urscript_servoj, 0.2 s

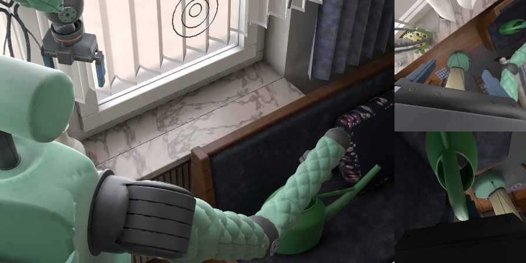R joints 32 16 16 52 24 -112 38, 786 -500 291, -28 44 -85, -85 -53 0, 26. L joints 168 11 -144 135 151 -44 56, 484 58 930, 4 3 -100, 0 -100 -3, 110. Torso joints 873. Camera -540 -451 1851, 69 15 -71, 20 -98 -2
servoj([0.5549, 0.2847, 0.2835, 0.9040, 0.4246, -1.9518, 0.6713]) # right
rq_move(195) # right
servoj([2.9403, 0.1926, -2.5049, 2.3603, 2.6420, -0.7642, 0.9708]) # left
rq_move(0) # left
set_torso([0.873])

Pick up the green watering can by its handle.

servoj([0.5575, 0.2845, 0.2838, 0.9041, 0.4248, -1.9542, 0.6731]) # right
rq_move(219) # right
servoj([2.9402, 0.1925, -2.5052, 2.3610, 2.6416, -0.7632, 0.9710]) # left
